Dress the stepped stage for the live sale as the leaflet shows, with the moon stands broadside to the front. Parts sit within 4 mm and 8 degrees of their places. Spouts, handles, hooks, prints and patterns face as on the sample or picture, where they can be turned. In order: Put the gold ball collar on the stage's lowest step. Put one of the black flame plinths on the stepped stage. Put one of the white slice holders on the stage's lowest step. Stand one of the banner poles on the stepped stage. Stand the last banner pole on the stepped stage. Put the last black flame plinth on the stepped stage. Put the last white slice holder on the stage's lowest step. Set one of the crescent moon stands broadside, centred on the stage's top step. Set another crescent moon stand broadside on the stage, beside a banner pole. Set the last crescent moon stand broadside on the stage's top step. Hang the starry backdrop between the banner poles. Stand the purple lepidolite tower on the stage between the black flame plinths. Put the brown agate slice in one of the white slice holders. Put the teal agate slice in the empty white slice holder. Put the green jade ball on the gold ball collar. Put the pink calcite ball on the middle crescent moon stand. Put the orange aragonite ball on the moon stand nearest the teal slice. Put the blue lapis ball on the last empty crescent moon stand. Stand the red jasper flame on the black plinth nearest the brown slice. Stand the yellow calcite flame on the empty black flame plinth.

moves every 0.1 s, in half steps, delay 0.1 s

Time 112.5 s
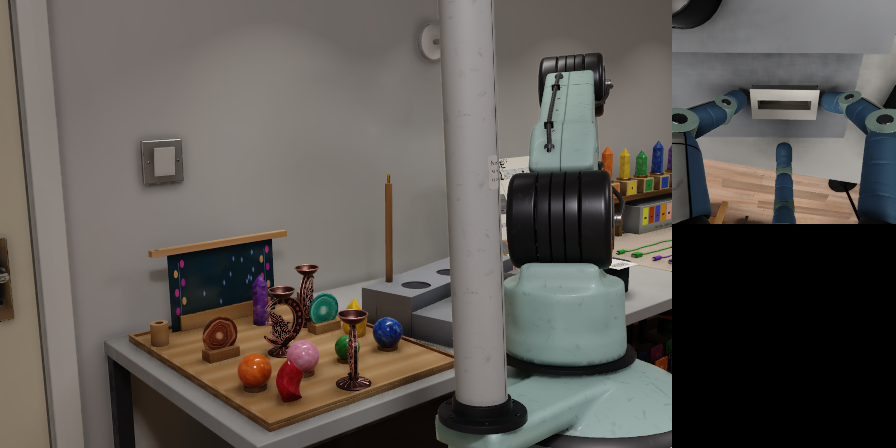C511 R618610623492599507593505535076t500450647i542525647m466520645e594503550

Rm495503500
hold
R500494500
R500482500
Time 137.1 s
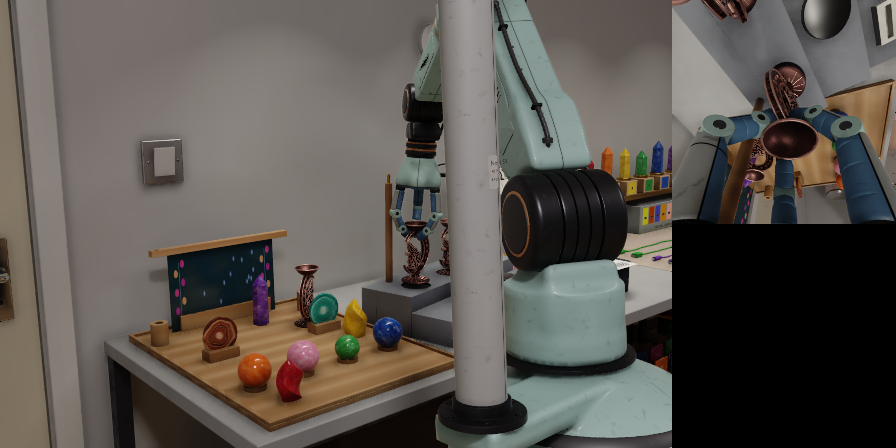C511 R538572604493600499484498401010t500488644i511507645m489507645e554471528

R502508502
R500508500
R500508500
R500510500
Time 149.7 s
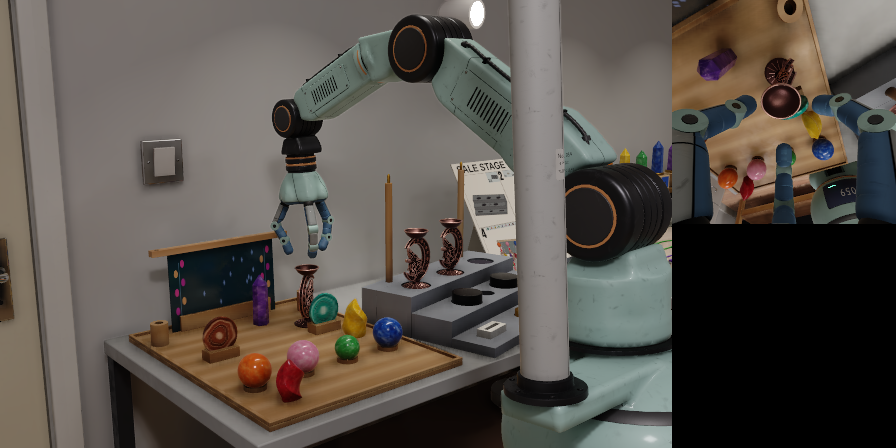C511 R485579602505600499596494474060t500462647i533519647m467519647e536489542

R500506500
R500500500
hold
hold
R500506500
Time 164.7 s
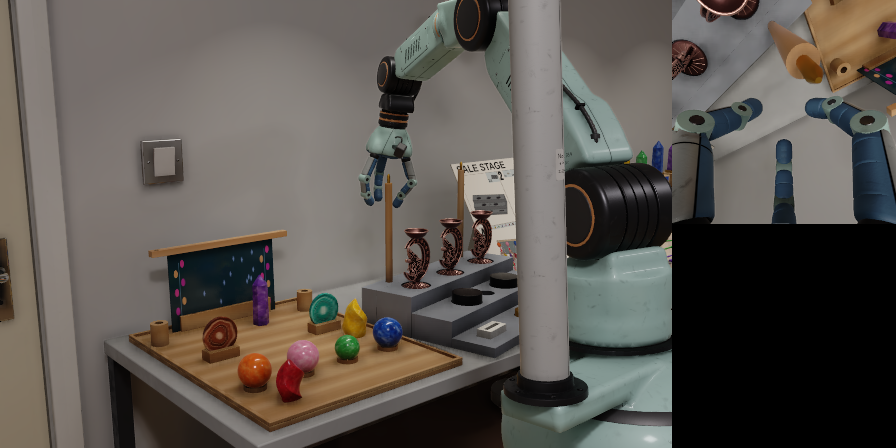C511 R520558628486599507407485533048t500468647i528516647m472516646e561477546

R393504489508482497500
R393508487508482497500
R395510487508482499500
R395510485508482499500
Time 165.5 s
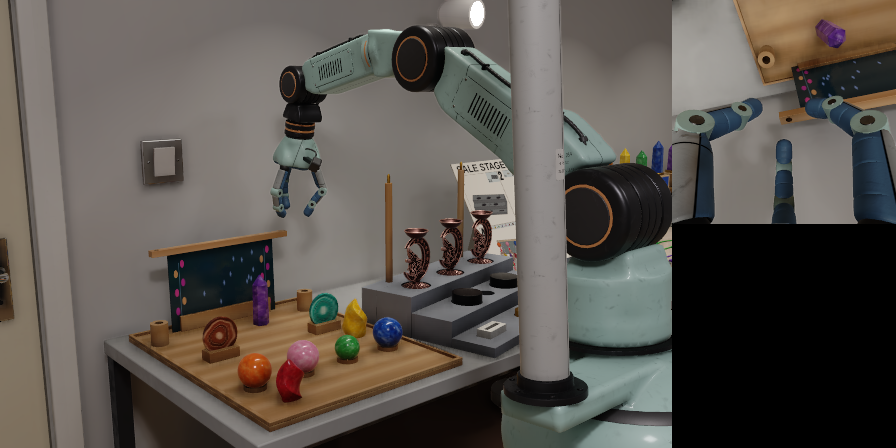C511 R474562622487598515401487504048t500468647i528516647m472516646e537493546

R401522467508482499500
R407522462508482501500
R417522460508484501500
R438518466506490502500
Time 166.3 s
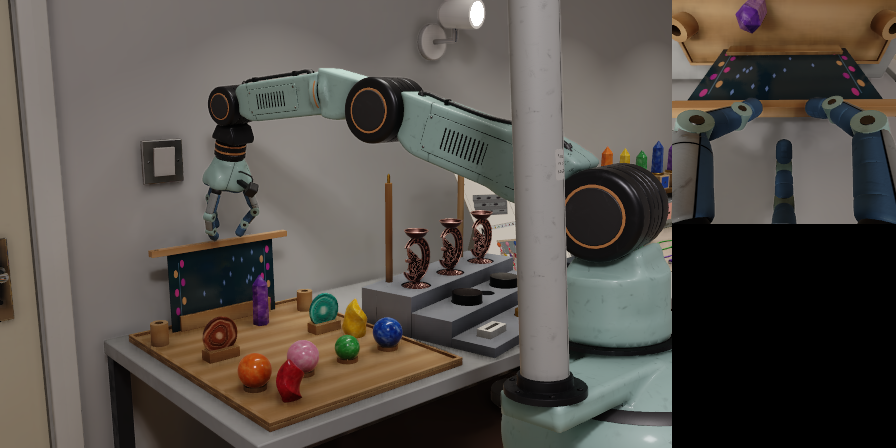C511 R443569610485597521402487486048t500468647i528516647m472516646e519511541

R500500500
hold
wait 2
R502502502
hold
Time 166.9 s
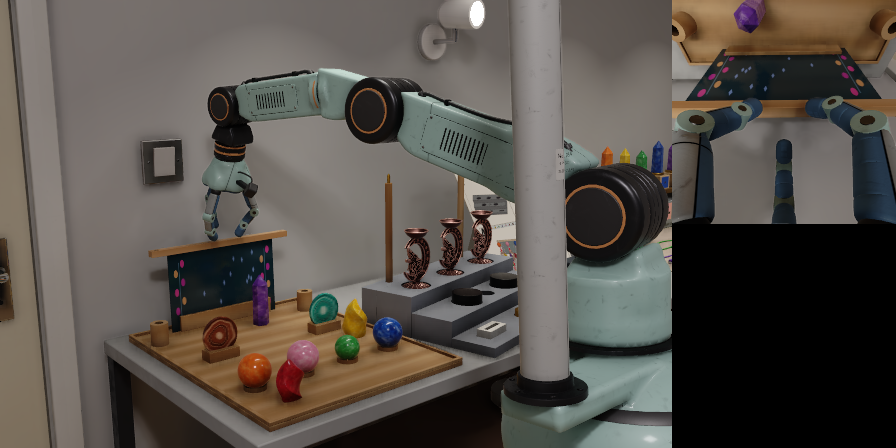C511 R443569610484597521402487486048t500468647i528516647m472516646e519511541

hold
hold
R500508498500498500500
R500518498
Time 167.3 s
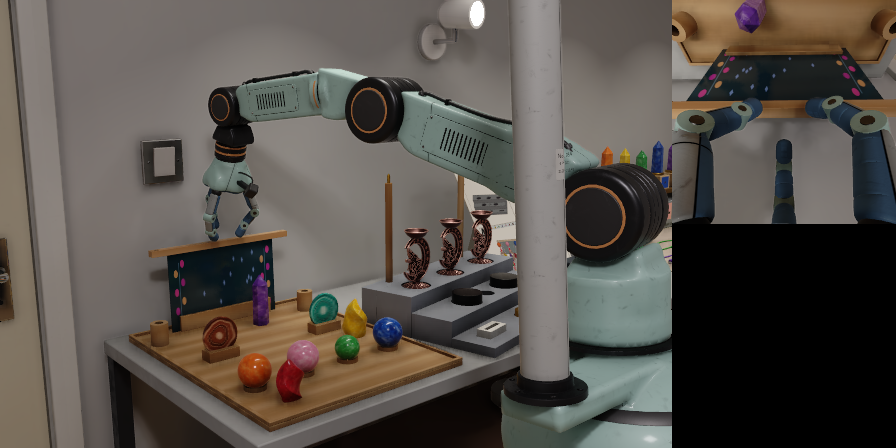C511 R443570610484597521402487486048t500468647i528516647m472516646e519511541

R500530498
R500542498
R500548500
R500548500
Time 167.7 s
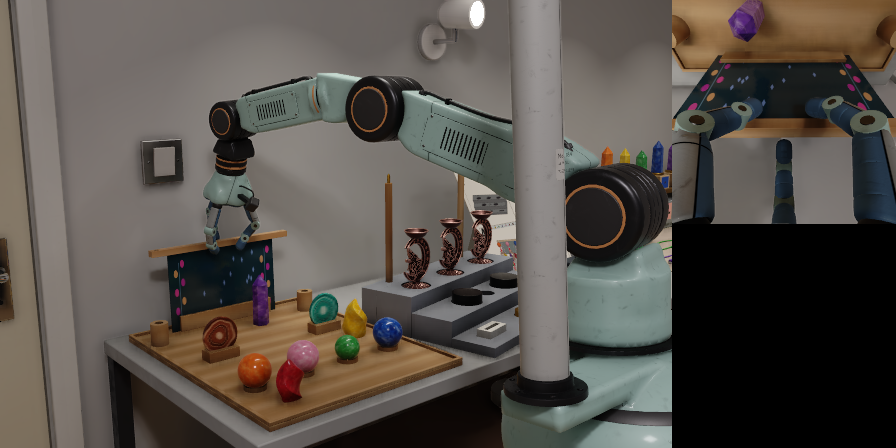C511 R443577610484597521402487485048t500468647i528516647m472516646e519511541

R500536500
R500522500
R500510500
hold
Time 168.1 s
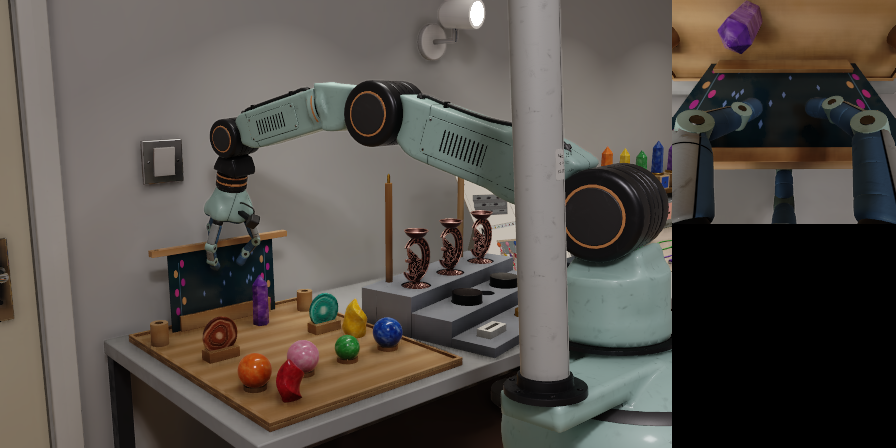C511 R443584610484597521402487485048t500468647i528516647m472516646e519512541

hold
Rt500505500i496498500m504498500
hold
Rt500505500i496498500
Rt500505500i496498500m504498500
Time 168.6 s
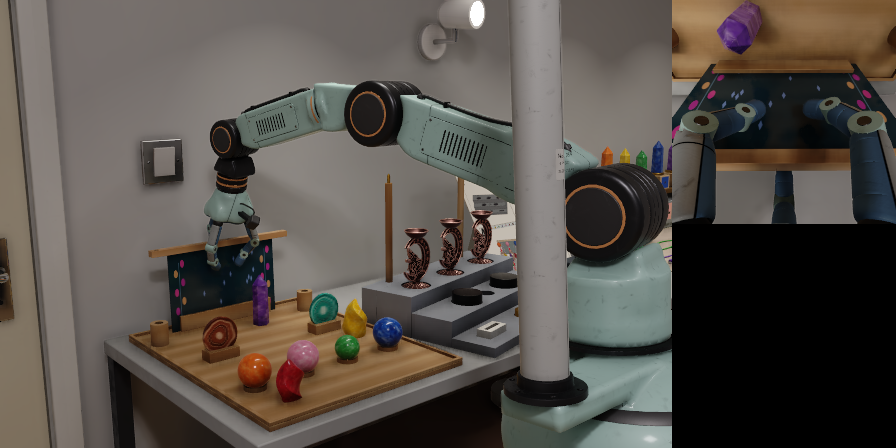C511 R443584610484597521402487485041t500472647i525514647m475515646e519512541

Rt500505500i496498500m503498500
Rt500505500i496498500m503498500
Rt500505500i496498500m504498500
Rt500505500i496498500m504498500
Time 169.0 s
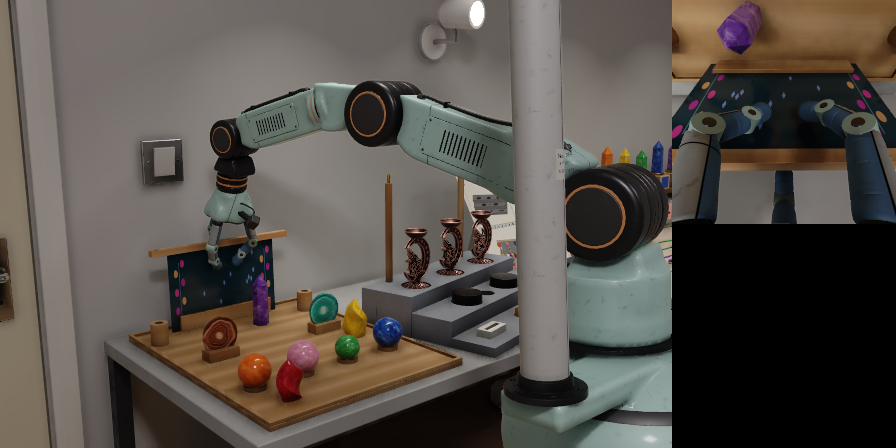C511 R443584610484597521402487485031t500478647i521512647m479513646e519512541

Rt500505500i496498500m504498500
Rt500505500i496497500m504498500
Rt500505500i496497500m504498500
Rt500505500i496497500m504497500
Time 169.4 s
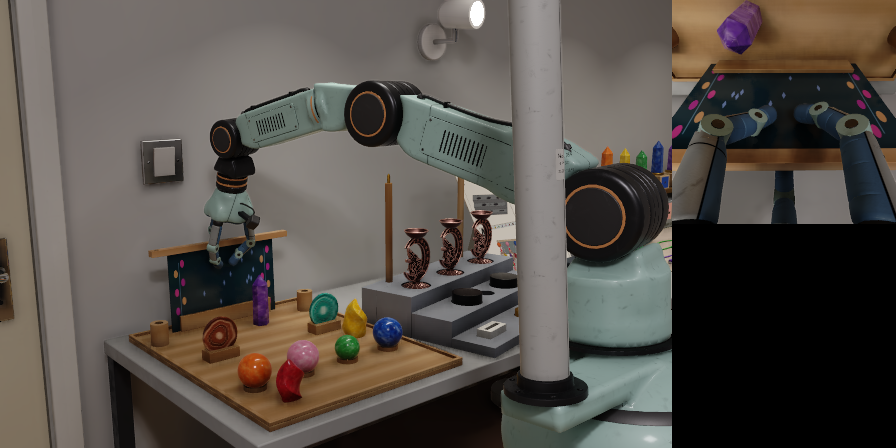C511 R443584610484597521402487485021t500484647i516509647m483510646e519512541

Rt500505500i495498500m504497500
Rt500505500i495498500m504497500
Rt500505500i495498500m504498500
Rt500505500i495497500m504498500
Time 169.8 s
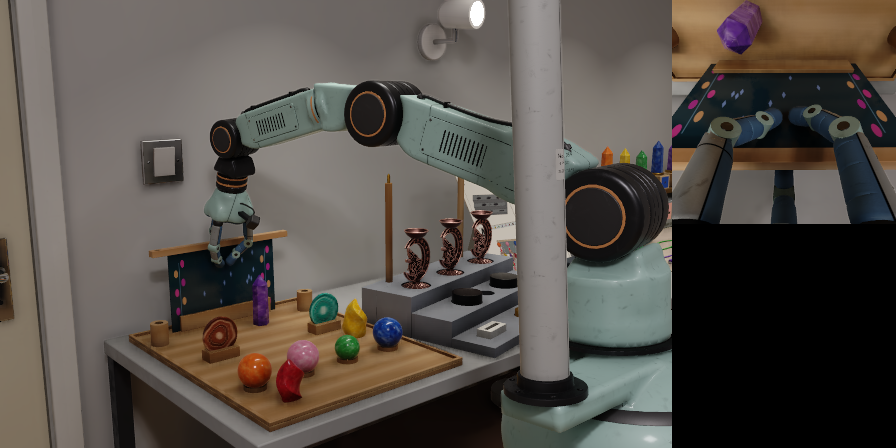C511 R443584610484597521402487485009t500490647i511507647m487507646e519512541

Rt500505500i495497500m504497500
Ri495497500m500500499
Rt500502499i498499499m502498499
Rt500508495i491494494m510494494
Rt500514491i484490488m518489489
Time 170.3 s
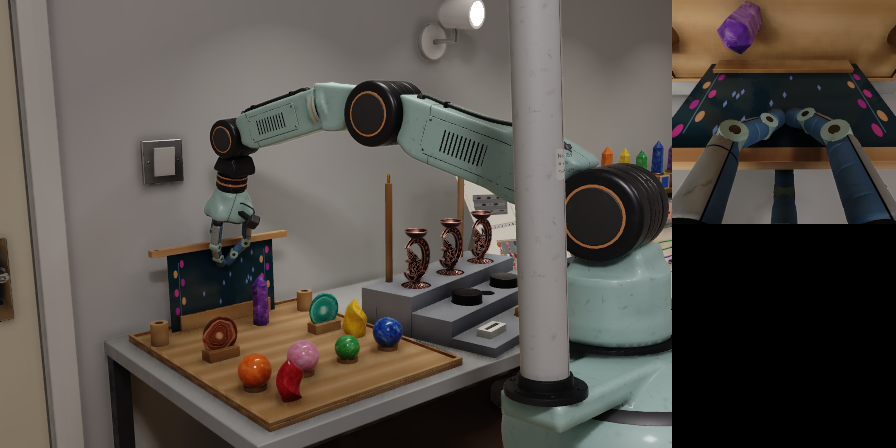C511 R443584610484597521402487485003t500493647i507504647m489507647e519512541

Rt500518488i479487483m523486484
Ri479488484m522487485
hold
R500496500t500517490i480489485
R500490500
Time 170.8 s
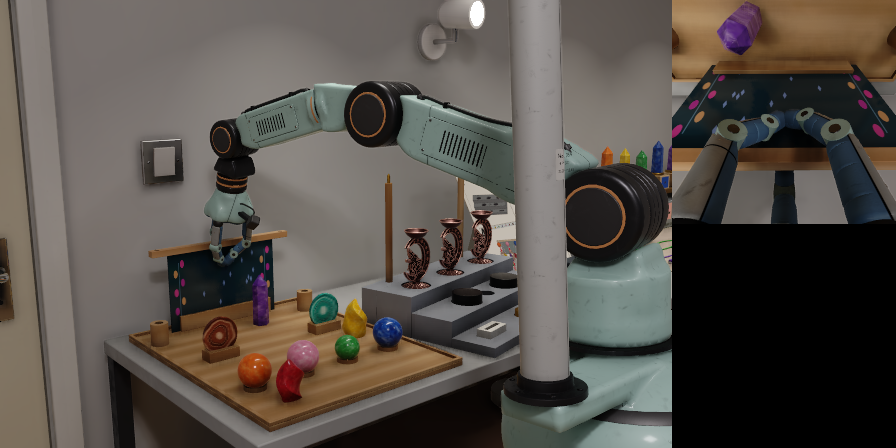C511 R443584610484597520402487485000t500495646i506503646m490506646e519513541

R500480500
R500466500
R500458500
R500458500
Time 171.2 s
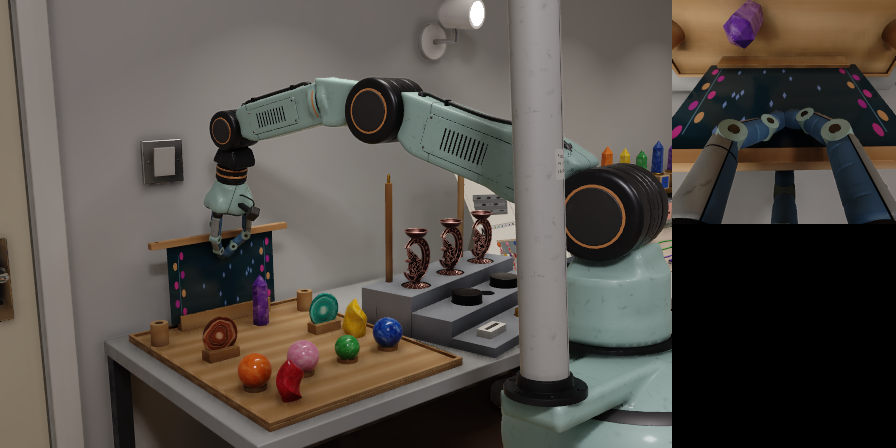C511 R443578609484597520402487485000t500495646i506503646m490507646e519511541

R500464500
R498476500
R500486500m519487486
hold
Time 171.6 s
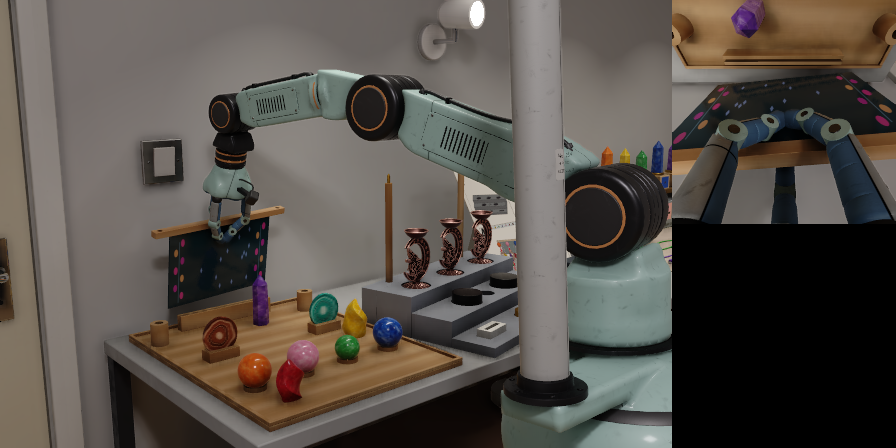C511 R443572609484597521402487485000t500495646i506503646m492507646e520510541

hold
hold
R510494505
R523486510
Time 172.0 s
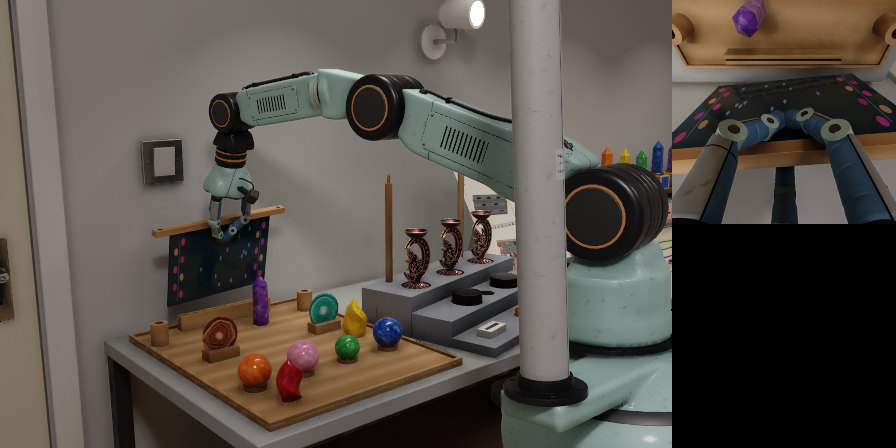C511 R443572610484597521402487485000t500495646i506503646m492507646e520510541

R546478523498498500500
R566476533498498498500
R581474544498498498500
R586472550496496496500
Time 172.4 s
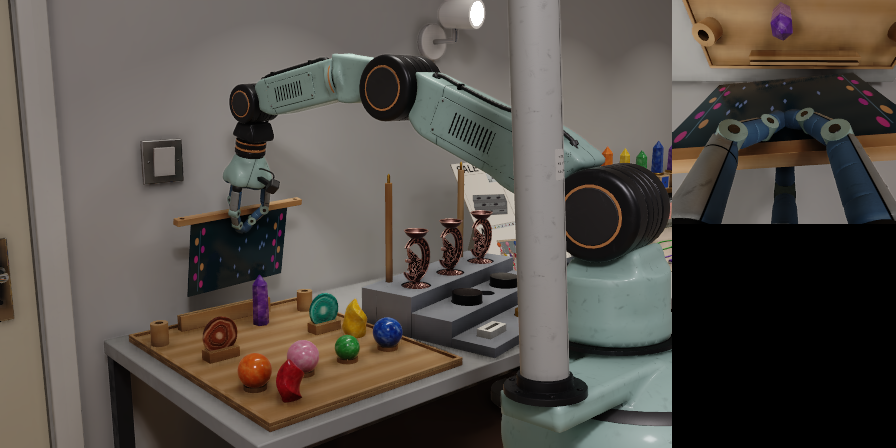C511 R457567617485597519402488484000t500495646i506503646m492506646e528500543

R588474552494496496500
R588478550496498496500
R590478550496498496500
R591480546496496494500
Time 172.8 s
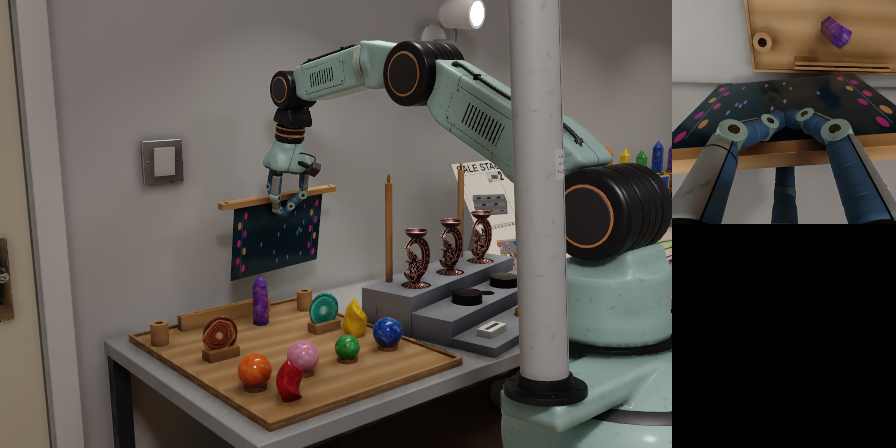C511 R476562628487598515402489482000t500495646i506503646m492506646e537497549

R595480544496496494500
R597480535496498496500
R598478529496498496500
R600478521496496496500
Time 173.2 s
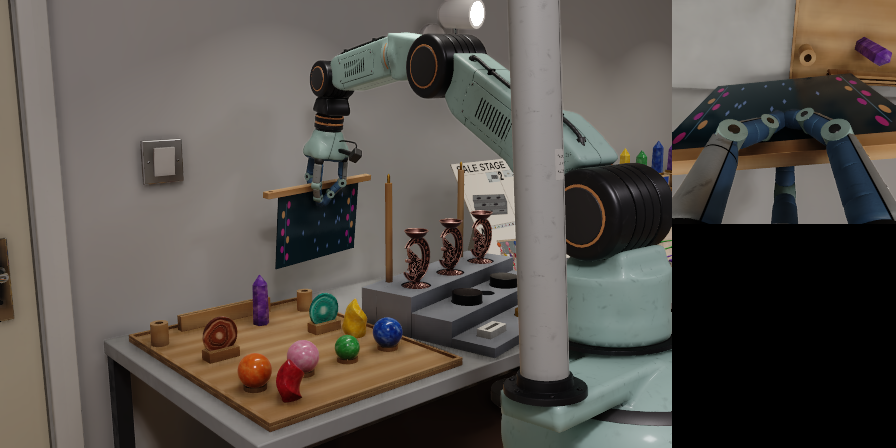C511 R495559635489599512402491480000t500495646i506503646m492506646e544494552

R601476515496496496500
R603476509496498494500
R603476505496498494500
R600476503496496496500
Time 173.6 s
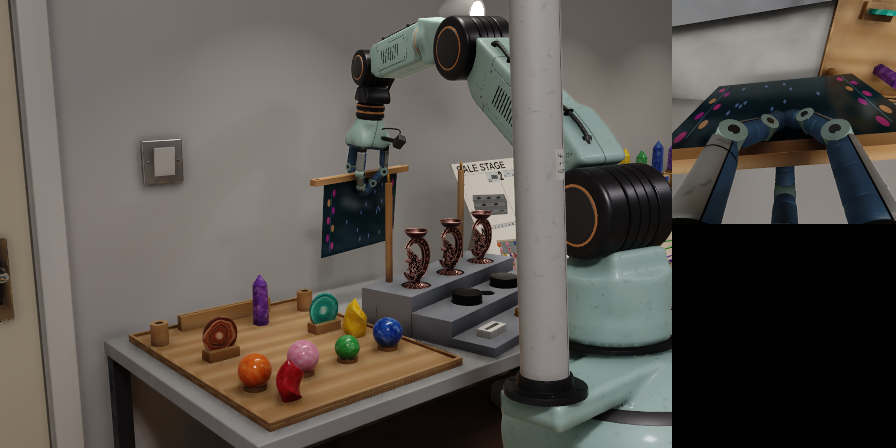C511 R520553638492599508403494477000t500495646i506503646m492506646e558486553

R600476501496496496500
R598476497496498494500
R586480496498498494500
R568484497498498496500
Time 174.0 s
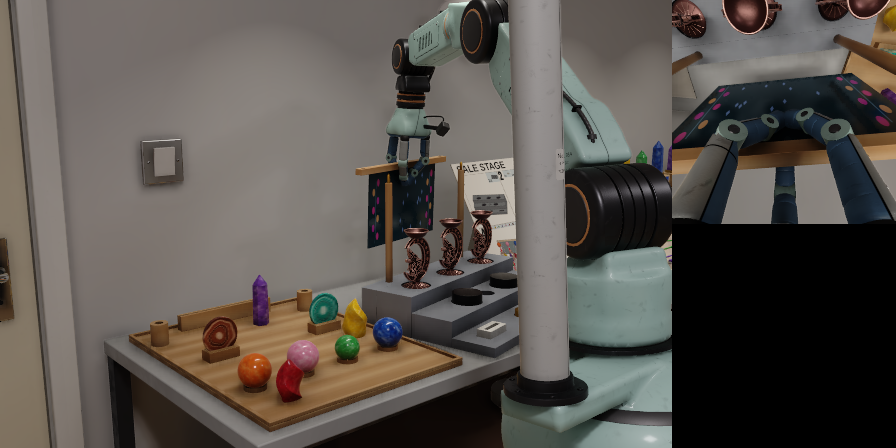C511 R539549638494600505403496476000t500495646i506503646m492506646e565481551

R550488499
R534492500
R516498499
hold
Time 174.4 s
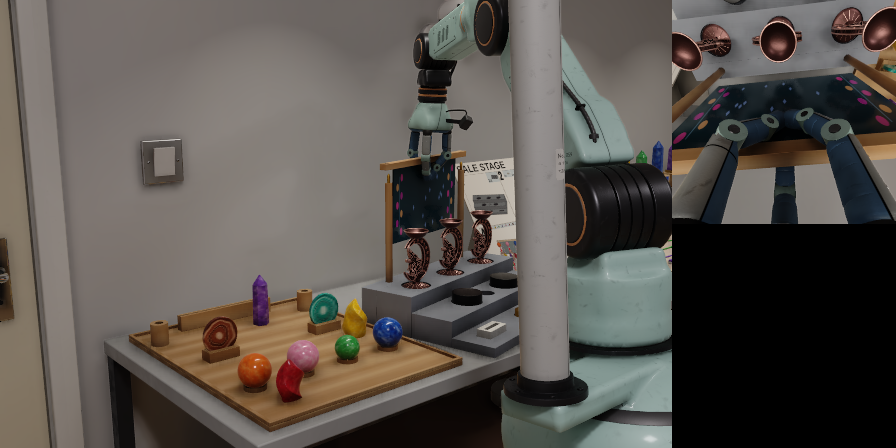C511 R549547637495600504403496475000t500495646i506503646m492506646e570478550

R500498500
hold
hold
R500500500
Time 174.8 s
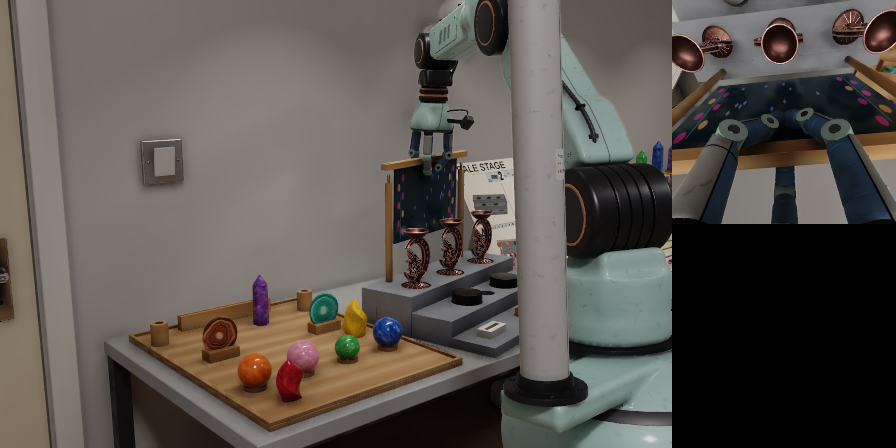C511 R549547637496600504403497475000t500495646i506503646m492506646e570478550

R500502500498500498500
R500502498
R500504498496500498500
R500506500
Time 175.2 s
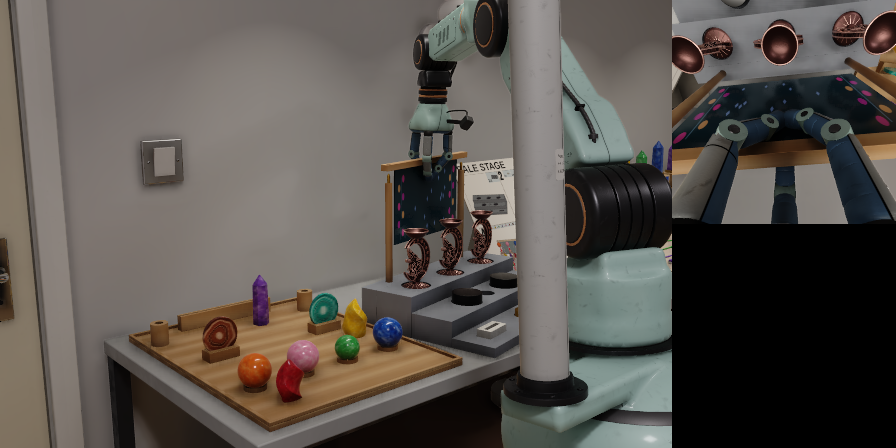C511 R549547637497600502403497475000t500495646i506503646m492506646e570479551

R500508500
R500508500
R500508500
R500510500
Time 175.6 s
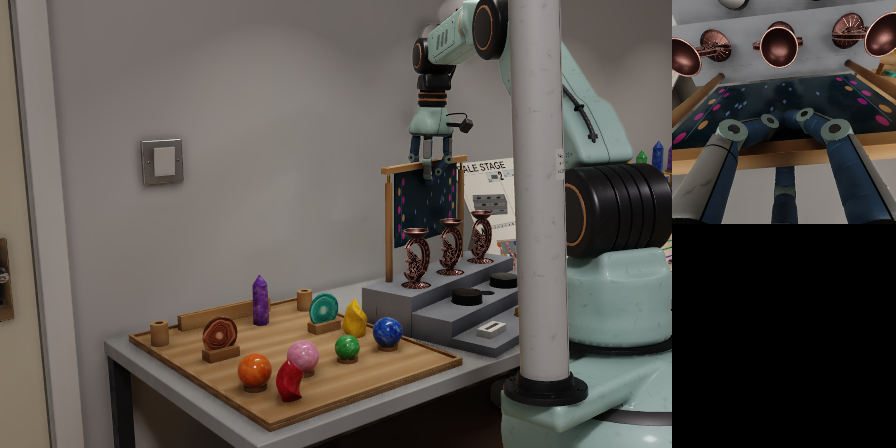C511 R549549637497600502403497475000t500495646i506503646m492506646e570479551

R500510500
R500510500
R500508500
R500508498
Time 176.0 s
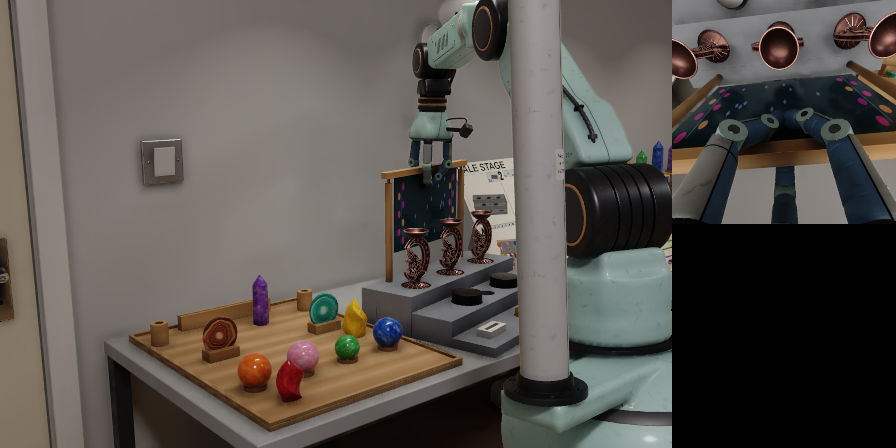C511 R549552637497600502403497475000t500495646i506503646m492506646e570480552

R500510498
R500510500
R500508500
R500504500
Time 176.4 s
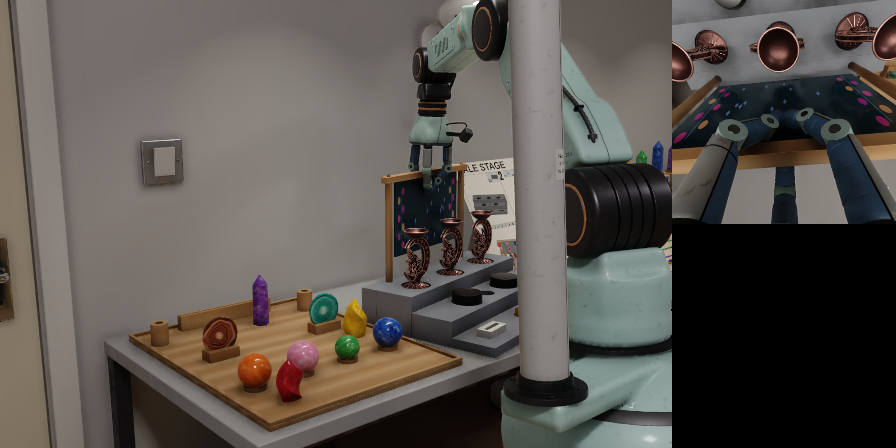C511 R549554637497600502403497475000t500495646i506503646m492506646e570480552

hold
hold
R500500500
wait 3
R500498500
hold
hold
Rt500516489i481490485
R500500500t500511493i486493490m514490491
Rt500502498i497499498m504497498
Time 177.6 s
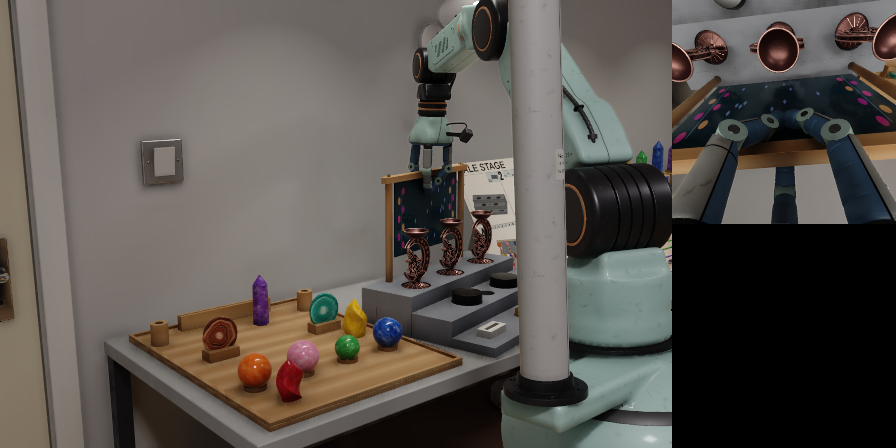C511 R549554637497600502403497475000t500495646i506503646m492506646e570480552

Rt500497500i503503500m499500500
Rt500495500i504504501m497502500
Rt500492500i506505501m496503500
Rt500484500i516511501m483509500
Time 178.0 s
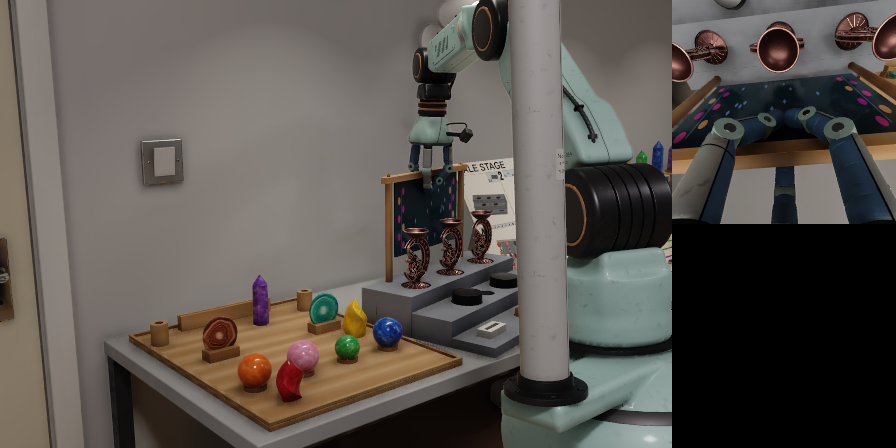C511 R549554637497600502403497475005t500492646i509504646m490507646e570480552

Rt500478500i523514500m476512500
Rt500479500i518511500m483508500
Ri510506500m492504500
Rt500494500
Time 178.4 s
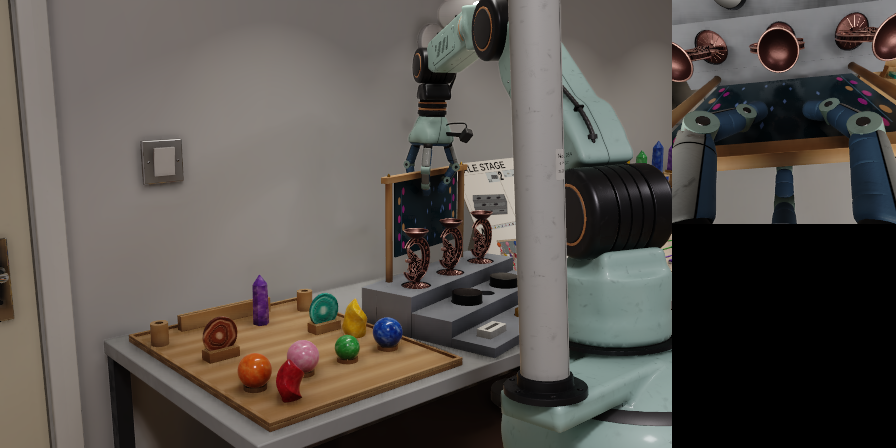C511 R549554637497600502403497475048t500470646i528517647m471517646e570480552

hold
R502502498t500501500i500499500
R506502496
R504488498
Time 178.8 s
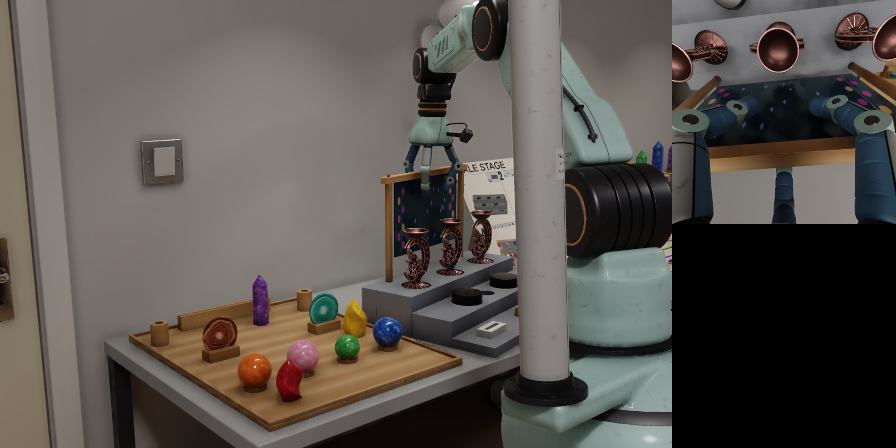C511 R549554637497600502403497475054t500465646i530518647m470518646e570479551

R502470498
R502448500
R500436498
R490450497
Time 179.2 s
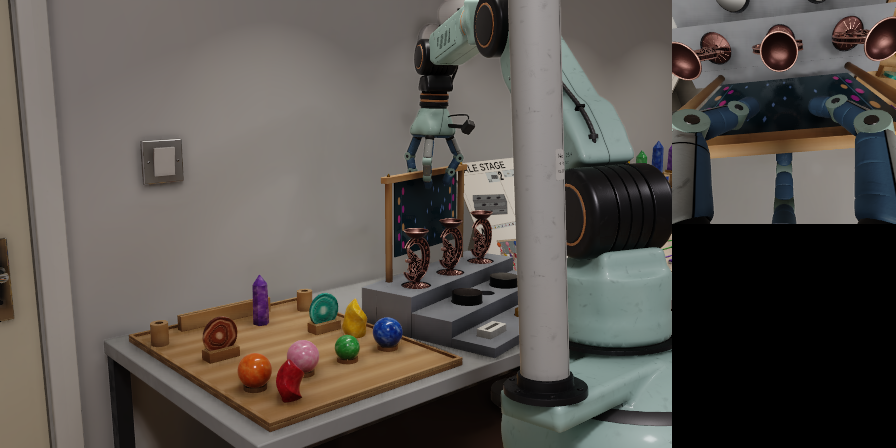C511 R550546636497600502403497475054t500465646i530517647m470518646e570478550

R476466496t500504500i496498500m504498500
R447480492
R421486485t500504500i496498500m504498500
R404496479i496498499m503498499
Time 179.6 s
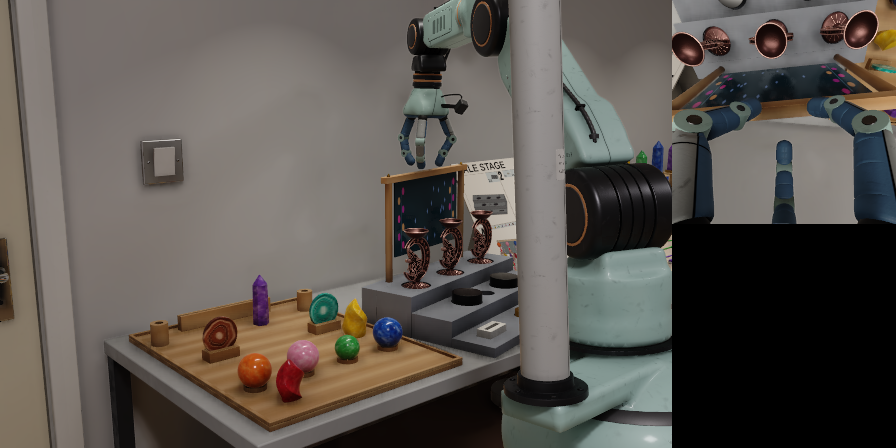C511 R544539635497600502403497475048t500468646i528516647m472517646e568478550

R396506475500502500500t500507498i490494497m509494497
R398522471500510500500t500502499i496498499m503498499
R404536469502518500500t500506498i492496497m507496498
R409548466502520500500t500497502i505503502m496502502
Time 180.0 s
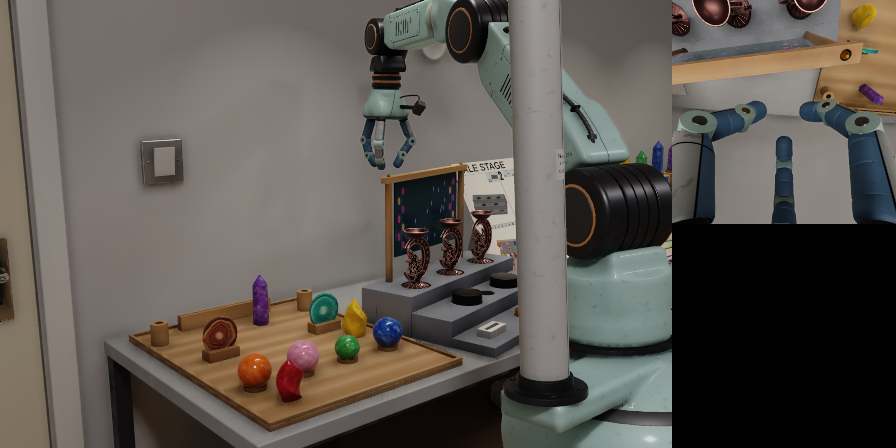C511 R522541630497600502402498478034t500473645i521512645m479512645e558481549

R413556464500522502500
R417562464500522502500
R421564463500520502500
R423566463500520500500t500499500
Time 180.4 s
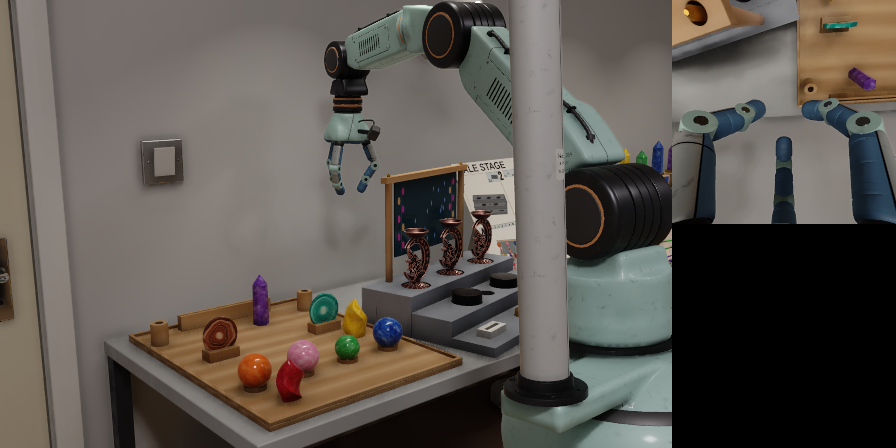C511 R501554621498600504400498496042t500471647i525515647m475514646e547484546

R421566463502520500500
R421566463502520502500
R421564463500522502500
R419564463500522500500
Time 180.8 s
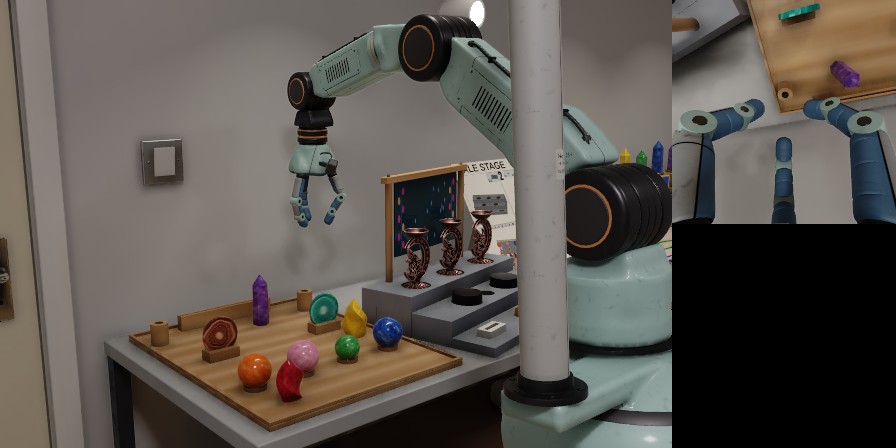C511 R484569613498600505401498512043t500470647i525515647m475514646e537491544

R419564465500520500500
R424558467500514502500
R432550471500508502500
R450536479
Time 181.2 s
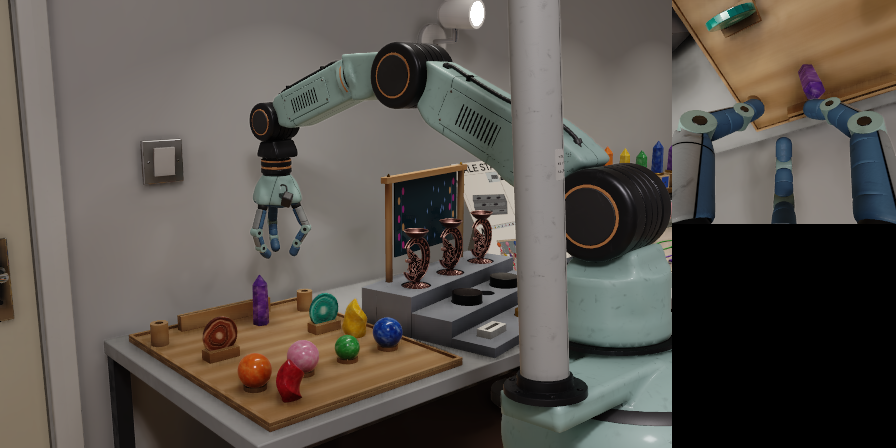C511 R468581607499600505403498524043t500470647i525515647m475514646e529499544

R471524490
R488510497
hold
R500500500
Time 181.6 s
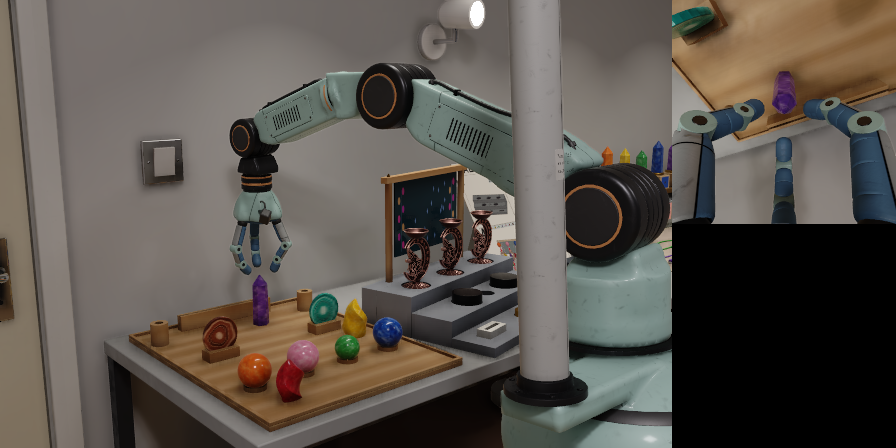C511 R461586604499600505403498525043t500470647i525515647m475514646e524506543

hold
R500502500
R502506500
R502514500502498500500
R500526500
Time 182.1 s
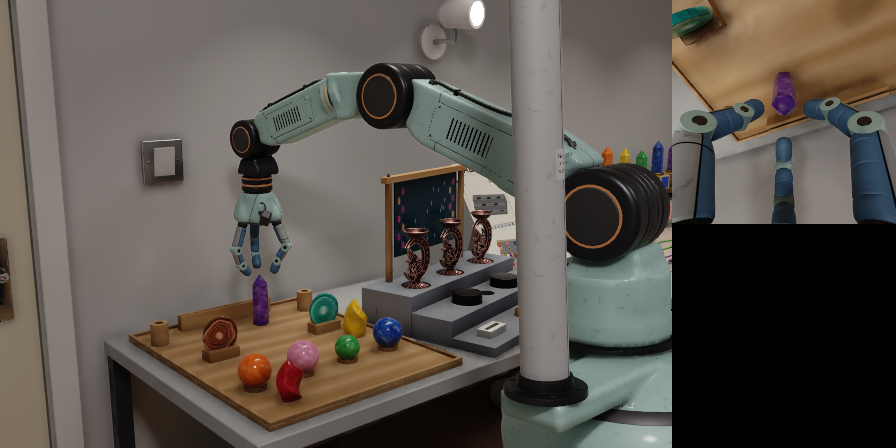C511 R461587604499600505403497525043t500470647i525515647m475514646e524506543

R500538498500498500500
R500542498
R500538500
R500530500
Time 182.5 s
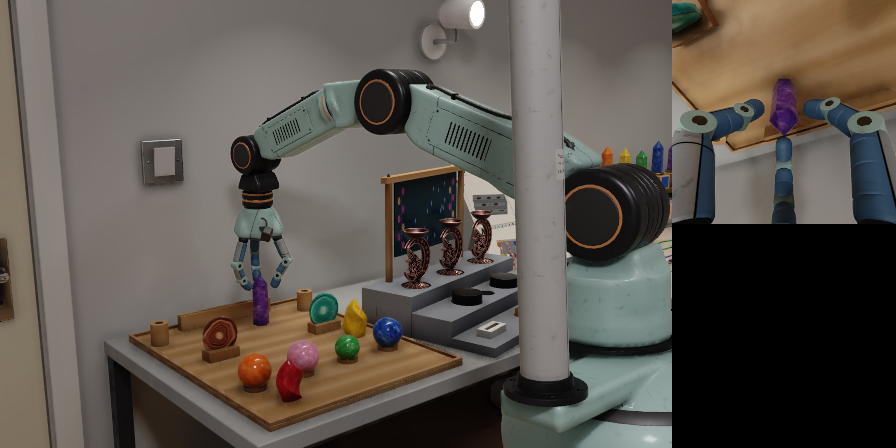C511 R461595604499600505403497524043t500470647i525515647m475514646e523508544

R502518500
hold
R500502500
Rt500502500i499499500m501500500
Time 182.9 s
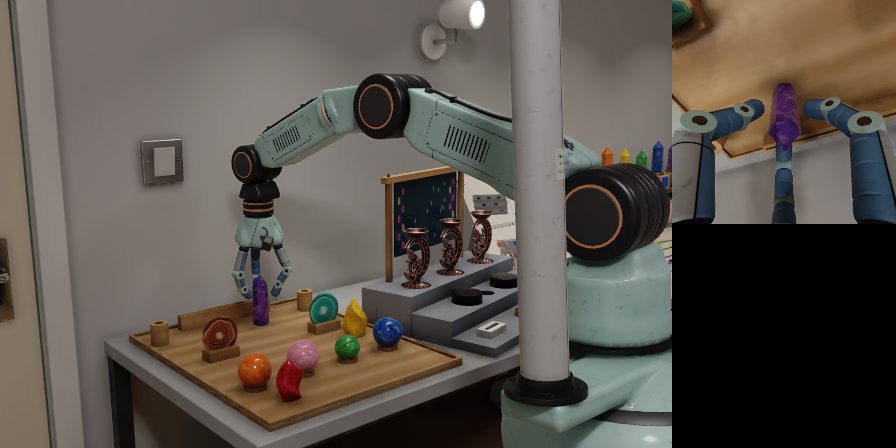C511 R461599604499600506403497524043t500470647i525515647m475514646e523510544

R500500500t500506500i495497500m504498500
hold
Rt500506500i495497500m504498500
Rt500506500i495497500m504498500
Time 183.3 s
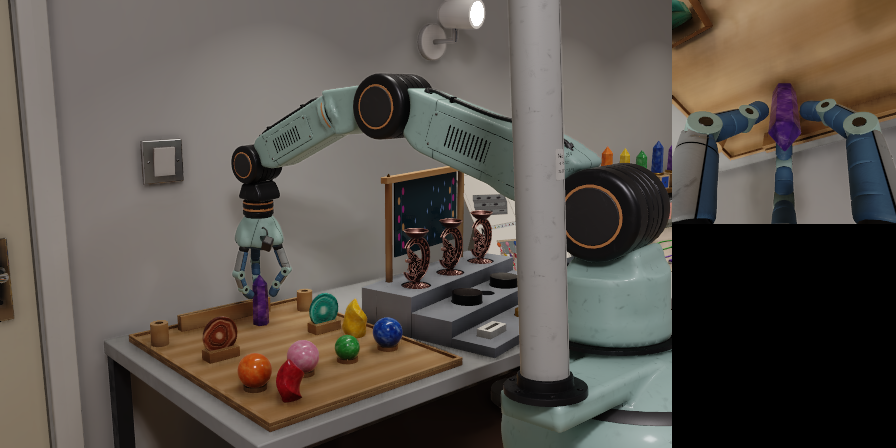C511 R461599604499600506403497524033t500476647i521512647m478513646e523510544

Rt500506500i495497500m504498500
Rt500506500i495497500m504497500
Rt500506500i495497500m504497500
Rt500501499i498499499m500499500
Rt500509495i488493493m511494494
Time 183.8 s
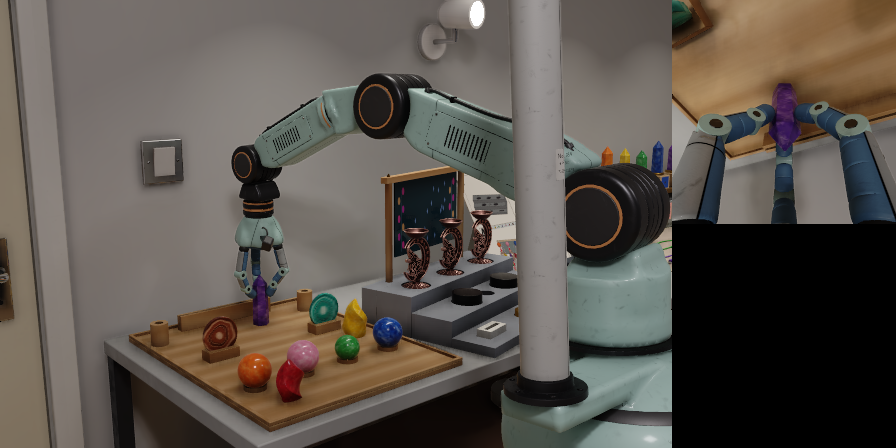C511 R461598604499600506403497524024t500482647i517510648m481511647e523510544

Rt500517491i479487487m521488488
Rt500522488i473484482m527485483
Ri474485482
Rm525486484
hold
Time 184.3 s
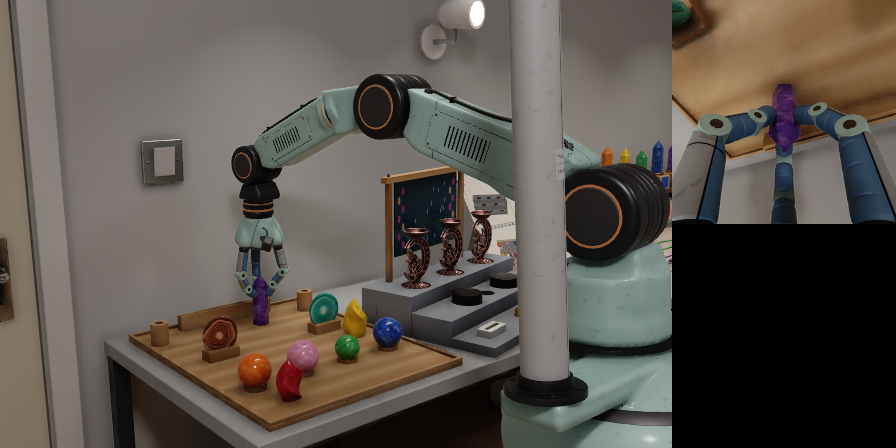C511 R461599604499600505403497524020t500483646i515510646m483510646e523510544

Rt500514493i482489489m518490490
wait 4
R500498500
hold
R500496498
hold
R500498500
R500496500
R502486500
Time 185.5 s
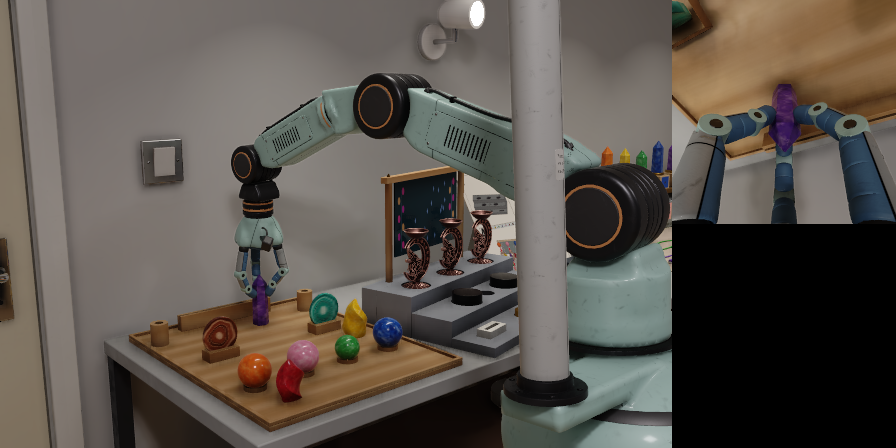C511 R461599604499600505403497524021t500483646i516510646m483510646e523510544

R506476498
R519466489
R537456479t500515492i481488488m520489488
R556442472500504500500t500517491i478486486m522488487
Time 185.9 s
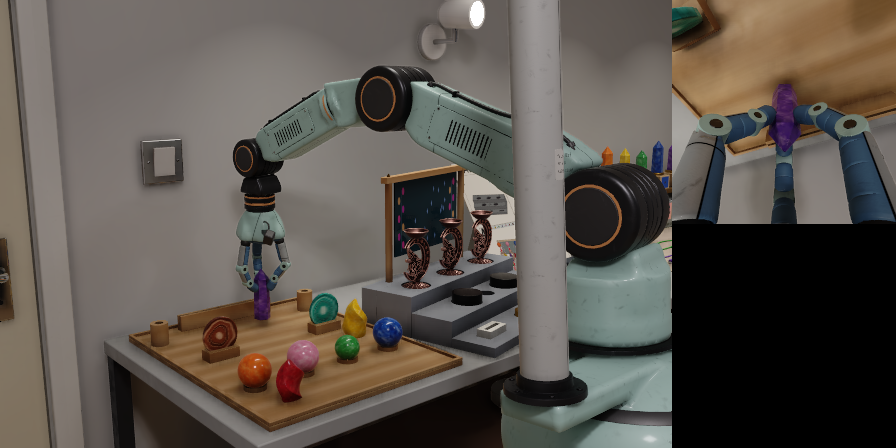C511 R463595603499600506403497524021t500483646i516510646m483510646e524505543

R570438465500510500500t500519490i476485484m524486485
R578436463500512500500t500520489i475485483m525486484
R580440462500510500500
R582442464500510500500
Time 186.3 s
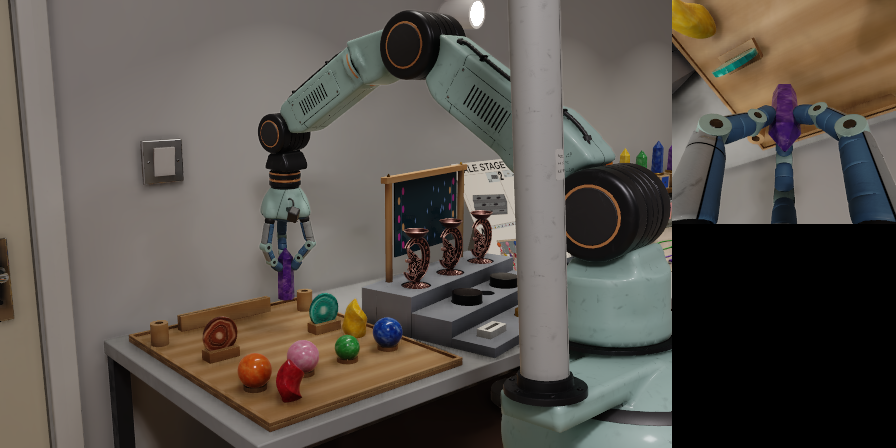C511 R479581595498600506405496530021t500483646i516509646m483510646e538480534

R586446468500510498500
R588450470500510498500
R592454474498512498500
R593460480498512498500
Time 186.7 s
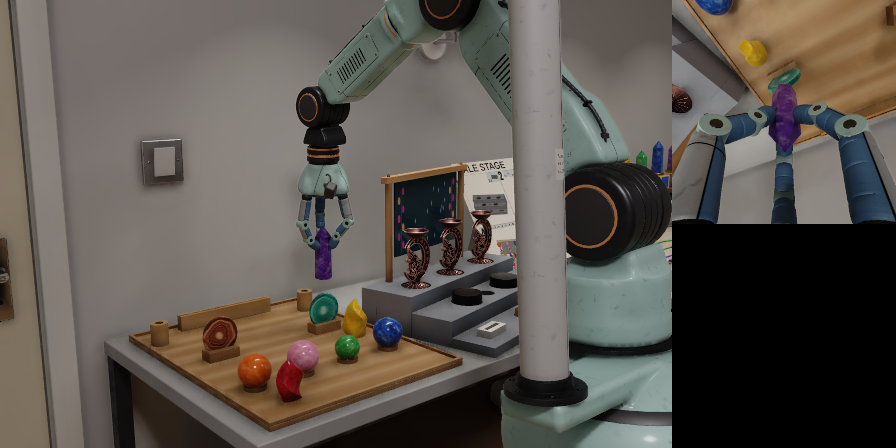C511 R498570588498600507407496537020t500483646i516509646m483510646e552466525

R599466483500510498500
R599472489500510498500
R602478497500510498500
R601488507500512498500
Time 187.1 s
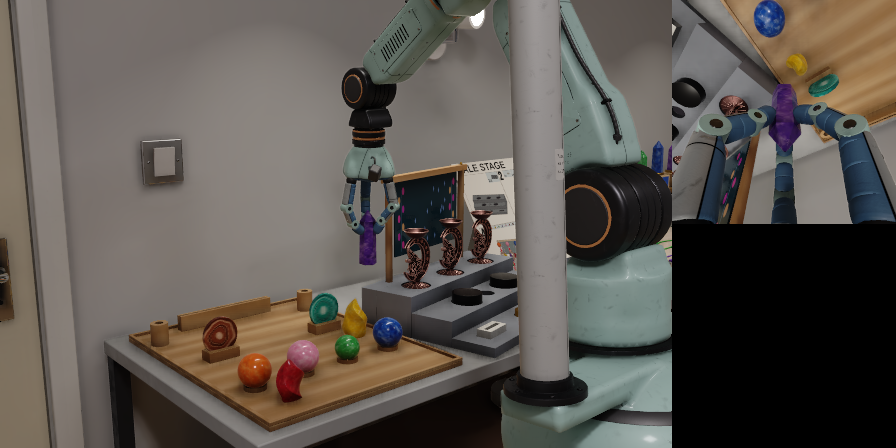C511 R517564584499600507410496544020t500483646i516509646m483510646e562459519

R601498513500512498500
R602508523500510498500
R596516531500510500500
R593522538500510500500
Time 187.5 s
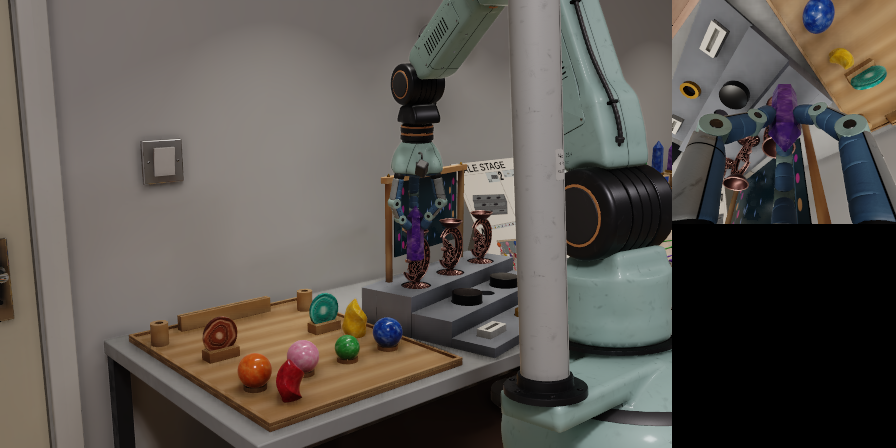C511 R542564588500600507415496552020t500483646i516509646m483510646e572456517

R587530544502510498500
R580536551502512498500
R574542555502512498500
R570546557500510498500
